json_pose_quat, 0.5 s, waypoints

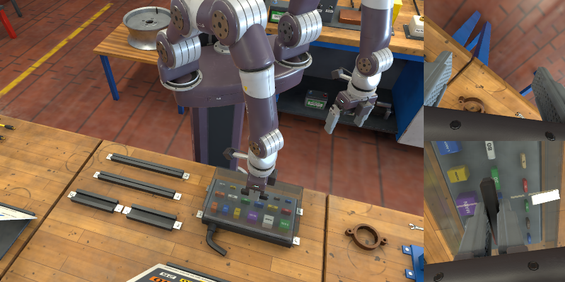R 414 -68 122, 0 0 -100, -83 55 0, 14. L 319 253 216, 0 0 -100, 0 100 0, 94. Base. Camera 816 -319 855, -64 20 -74, 29 96 0
{"right": {"position": [0.414, -0.068, 0.122], "rotation": [0.001, 0.472, -0.882, 0.000], "gripper": 0.014}, "left": {"position": [0.319, 0.253, 0.216], "rotation": [0.001, 0.000, -1.000, 0.000], "gripper": 0.094}, "base": [0.000, 0.000, 0.000]}

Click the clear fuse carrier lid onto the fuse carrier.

{"right": {"position": [0.414, -0.069, 0.120], "gripper": 0.000}, "left": {"position": [0.318, 0.253, 0.216]}}
